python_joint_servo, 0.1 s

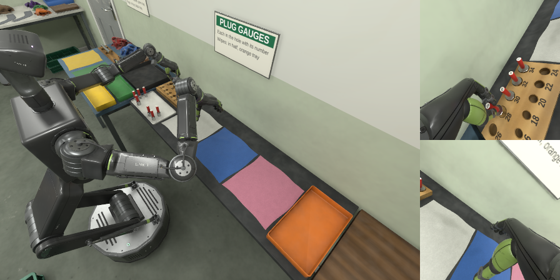R joints 70 40 -46 102 -129 97 -138, 555 -213 178, 0 0 -100, 100 0 0, 96, tips 15 -12 123, 21 106 124, 4 106 125, -13 107 122, -28 104 102. L joints 67 33 -43 61 65 -71 -16, 667 266 90, 3 -1 -100, -87 49 -3, 5, tips 14 -36 124, 23 -53 125, 6 -59 126, -10 -43 56, -22 -42 51. Torso joints 337. Base. Camera 123 -766 794, 41 51 -75, 77 -64 -1
right.servo_j([1.216, 0.705, -0.800, 1.781, -2.259, 1.689, -2.402])
right.gripper.move(0.096)
right.move_thumb(0.015, -0.012, 0.123)
right.move_index(0.021, 0.106, 0.124)
right.move_middle(0.004, 0.106, 0.125)
right.move_ring(-0.013, 0.107, 0.122)
right.move_little(-0.028, 0.104, 0.102)
left.servo_j([1.175, 0.582, -0.743, 1.060, 1.138, -1.234, -0.281])
left.gripper.move(0.005)
left.move_thumb(0.014, -0.036, 0.124)
left.move_index(0.023, -0.053, 0.125)
left.move_middle(0.006, -0.059, 0.126)
left.move_ring(-0.010, -0.043, 0.056)
left.move_little(-0.022, -0.042, 0.051)
torso.move(0.337)
base.move(0.000, 0.000, 0.000)

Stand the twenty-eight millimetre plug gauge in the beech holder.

left.servo_j([1.167, 0.581, -0.743, 1.061, 1.136, -1.226, -0.282])
left.gripper.move(0.000)
left.move_thumb(0.014, -0.051, 0.119)
left.move_index(0.022, -0.049, 0.123)
left.move_middle(0.006, -0.048, 0.121)
left.move_little(-0.021, -0.041, 0.051)
